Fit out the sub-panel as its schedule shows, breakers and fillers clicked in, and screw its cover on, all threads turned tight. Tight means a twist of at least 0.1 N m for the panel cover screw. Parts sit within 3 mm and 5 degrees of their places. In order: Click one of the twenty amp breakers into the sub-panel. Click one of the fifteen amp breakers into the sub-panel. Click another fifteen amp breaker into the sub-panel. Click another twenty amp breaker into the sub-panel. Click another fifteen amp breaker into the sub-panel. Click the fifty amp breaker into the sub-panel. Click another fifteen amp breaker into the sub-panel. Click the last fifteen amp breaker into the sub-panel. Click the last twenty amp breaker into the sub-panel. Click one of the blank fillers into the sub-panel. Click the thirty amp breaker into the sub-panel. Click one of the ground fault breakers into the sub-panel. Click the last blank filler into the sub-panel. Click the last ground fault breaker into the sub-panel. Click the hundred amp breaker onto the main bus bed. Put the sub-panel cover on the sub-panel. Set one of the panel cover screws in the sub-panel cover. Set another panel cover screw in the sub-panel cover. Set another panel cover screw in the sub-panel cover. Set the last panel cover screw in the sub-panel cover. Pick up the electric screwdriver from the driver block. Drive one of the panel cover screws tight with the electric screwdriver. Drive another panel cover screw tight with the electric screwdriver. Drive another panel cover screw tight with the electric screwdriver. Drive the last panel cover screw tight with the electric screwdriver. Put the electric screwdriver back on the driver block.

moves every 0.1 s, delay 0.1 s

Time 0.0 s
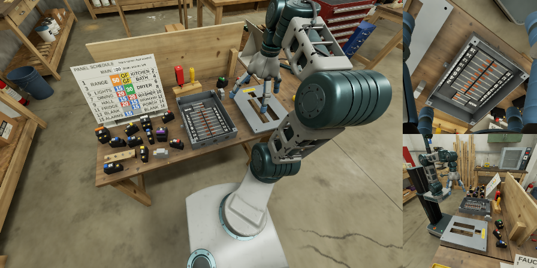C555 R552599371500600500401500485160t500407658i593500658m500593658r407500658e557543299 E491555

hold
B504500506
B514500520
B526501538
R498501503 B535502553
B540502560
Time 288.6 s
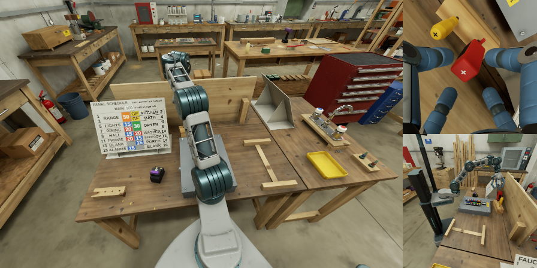C542 R478613438505597524405512472058t500461657i538500656m500538656r462500656e490562356 E462543

R491525517510501489500
R495517507506500493500
R496507502
hold
hold
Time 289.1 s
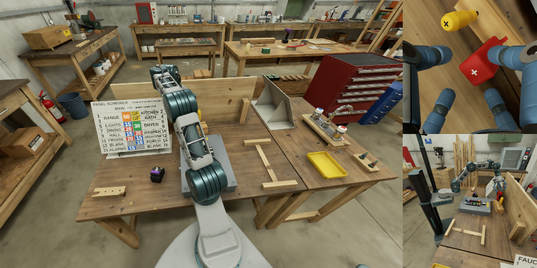C542 R475622447520591537407530476065t500458658i542500657m500542658r458500657e481566358 E462543

hold
R499511501
R499522502
R499527501
R499527500500499501500
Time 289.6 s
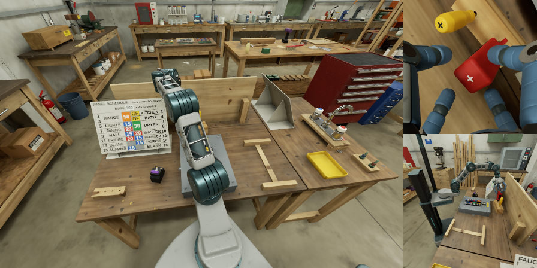C542 R474628447520591537407530477065t500458658i542500657m500542658r458500657e482565358 E462543

R499525499
R500522500
R501513500
hold
hold
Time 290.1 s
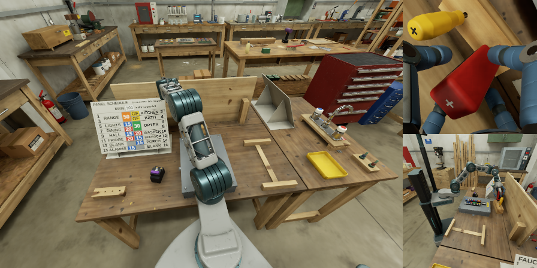C542 R474639447519591537407529476065t500458658i542500657m500542658r458500657e485566358 E462543

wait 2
R500500500
Rt500506500i494500500m500493500r505500500
Rt500512500i488500500m500487500r512500500
Rt500512500i488500500m500487500
Rt500512500i488500500m500487500r512500500
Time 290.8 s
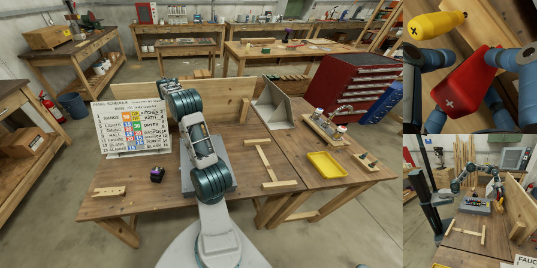C542 R474639447519591537407529476049t500466658i535500657m500534658r465500657e485565358 E462543

Rt500512500i488500500m500487500r512500500
Rt500502499i499500499m500497498r501500499
Rt500514492i480500490m500477488r521500490
Rt500527484i461500475m500459473r539500475
Rt500535478i451500464m500449461r549500464
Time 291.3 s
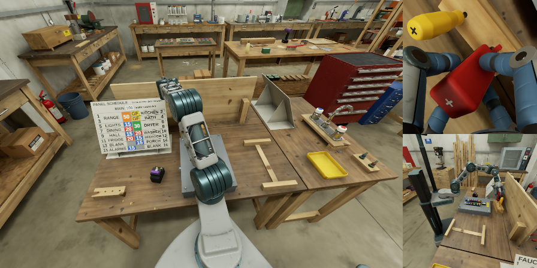C542 R474639447519591537407529475038t500471657i529500657m500529658r471500657e485565358 E462543

Ri453500465m500450462
Rr547500465
Rt500533480
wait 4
R500497501
R500485501
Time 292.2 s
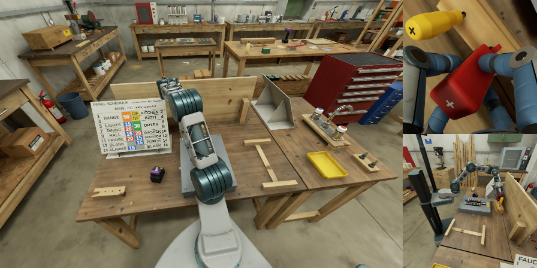C542 R474639447518591536407528475037t500472657i528500657m500528658r472500657e485565358 E462543

R501471501
R501462500
R500461498501499499500
R498466491501494499500
R497472481501487499500e518480476
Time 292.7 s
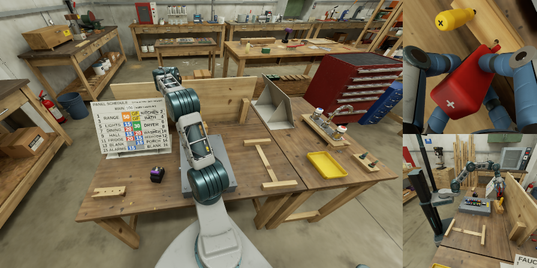C542 R474624446517591537408528474036t500473657i528500657m500528658r472500657e483565357 E462543

R496478466501477499500
R495484456500469500500
R493488450499466500500
R493490453499468501500
R495496463499475501500
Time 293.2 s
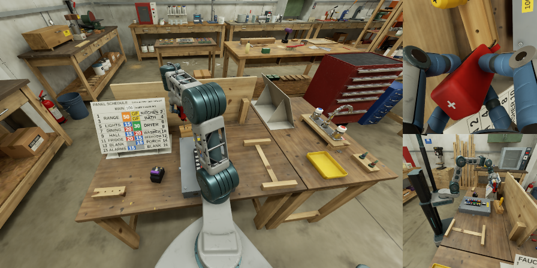C542 R471615427499591542430530435036t500473656i528500657m500528658r472500657e500551338 E462543

R497501475499482500500
R497502487499490500500
hold
hold
hold
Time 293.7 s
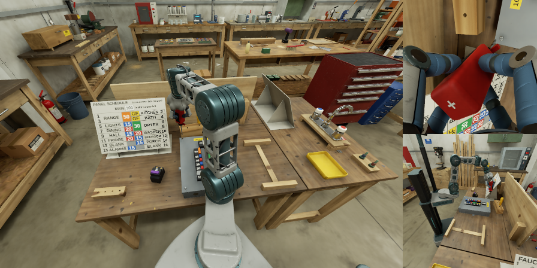C542 R469615418490591540446529421036t500473656i528500657m500528658r472500657e509548328 E462543

R500504500498500500500
R500508500497500500500
R500510501496500500500
R500509500496500500500
R500506500
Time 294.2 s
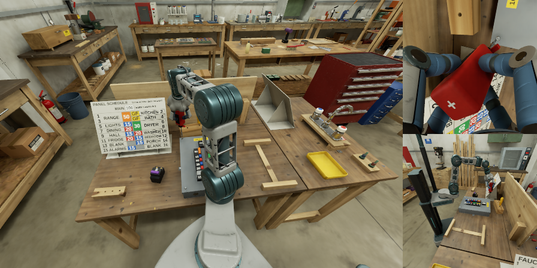C542 R469618418490592537446526420036t500473656i528500657m500528658r472500657e508549331 E462543

hold
hold
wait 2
R500500499
R500501499
R500502500
